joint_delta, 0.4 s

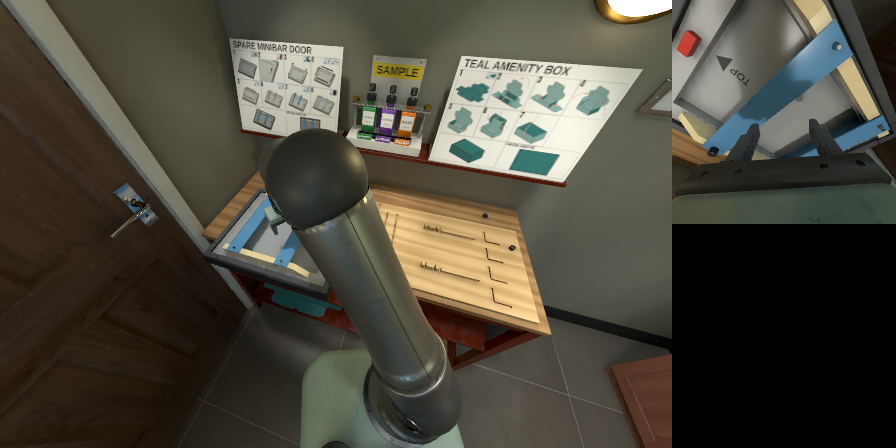R joints -50 29 -24 107 21 32 -17, 511 282 121, 23 13 -97, -52 86 -1, 70. Torso joints 468. Base. Camera 10 145 697, 65 -4 -75, -6 -100 0

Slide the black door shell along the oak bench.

R486492565490433602381500 B500500500
